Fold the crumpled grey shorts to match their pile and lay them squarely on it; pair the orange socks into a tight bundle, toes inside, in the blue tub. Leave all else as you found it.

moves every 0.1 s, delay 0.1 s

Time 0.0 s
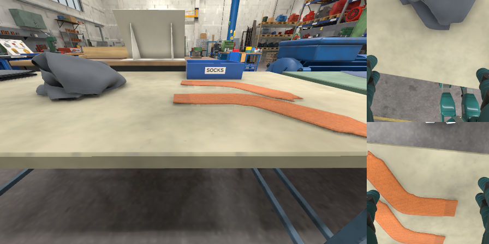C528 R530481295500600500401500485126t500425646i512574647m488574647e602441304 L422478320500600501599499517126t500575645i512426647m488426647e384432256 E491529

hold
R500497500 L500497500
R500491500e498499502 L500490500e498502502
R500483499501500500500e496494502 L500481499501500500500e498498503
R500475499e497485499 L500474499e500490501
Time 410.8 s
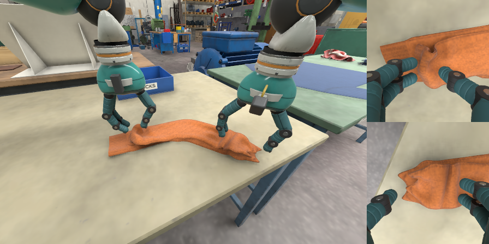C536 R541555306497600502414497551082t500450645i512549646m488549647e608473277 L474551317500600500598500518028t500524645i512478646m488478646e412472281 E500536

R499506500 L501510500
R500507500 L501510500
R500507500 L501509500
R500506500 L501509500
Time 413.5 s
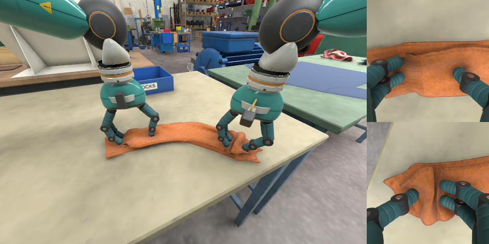C536 R539561307496600502414495551032t500476644i512526646m488526646e606478278 L472559316500600500597500526066t500543645i512459646m488460646e411476280 E500536

R498502501t500494501i500504501m500504501 L497502498500497500500t500502500i500496500m500496500
R498502501i500502501 L497502498500497500500t500499500i500501500m500501500
R498502501500500501500t500500501i500499500m500499500 L497502498500497500500t500498500i500502500
R498502501t500514497i500489498m500489498 L496502498t500499500i500501500m500499500
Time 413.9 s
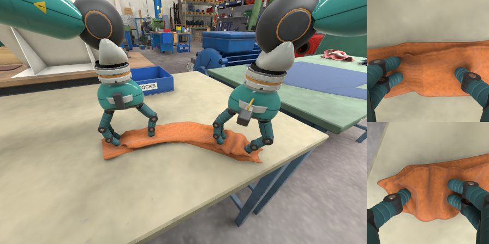C536 R538561308496600503414495551048t500468645i512534647m488534647e605478278 L471559316500600500596500529070t500545646i512457646m488459646e410476280 E500536

R498502501t500526492i500480495m500479495 L496502498500498500500t500502500i500497500m500495500
R498502501t500532487i500474492m500474492 L496502499499497500500t500504500i500495500m500494500
R498501502t500524489i500478493m500478493 L497502499m500493500
R498500502t500512497i500487497m500486497 L498502499500498500500t500504500i500494500m500493500
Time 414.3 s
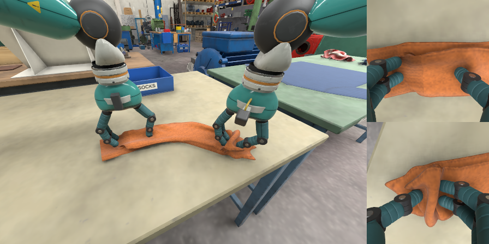C536 R537561308495600503414494551010t500490639i512517643m488517643e605478279 L470559315500600500595500532070t500545646i512457646m488459646e409476279 E500536

R498500501501500501500t500505500i500493499m500492499 Lm500493501
R498500501t500498503i500499501m500498501 Lt500503500i500495501
Rt500489506i500504503m500504502 Lt500503500i500496501m500494501
R498500501500500501500t500485507i500508504m500507503 Lm500495500
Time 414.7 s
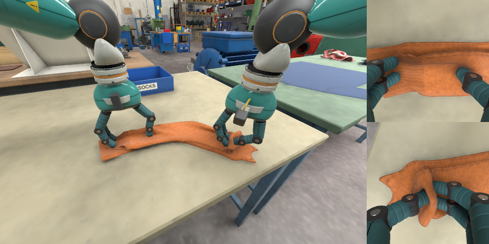C536 R536561309494600504414493551000t500495639i512512643m488512644e604478279 L470559315500600501594500533075t500547646i512454646m488455647e409476279 E500536

R498500502t500489505i500505503m500505503 Lt500504500m500495500
R498501502t500493503 Li500498500
R498502501500500501500t500498501
Rt500509497i500492498m500493498
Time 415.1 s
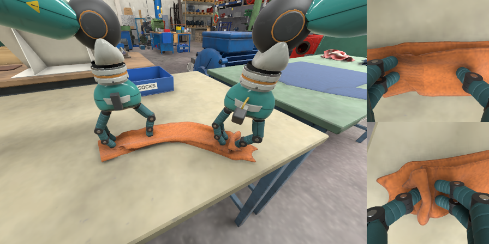C536 R535561310493600504414492551016t500484644i512517646m488517646e604479279 L470559315500600500594500533077t500547646i512453647m488454647e409476279 E500536

R499502501t500520491i500484494m500485494
R498502501501500500500t500528485i500477490m500477490 Lm500495499
R498501501501500501500i500481491m500480491 Li500499499
R498500501t500521488
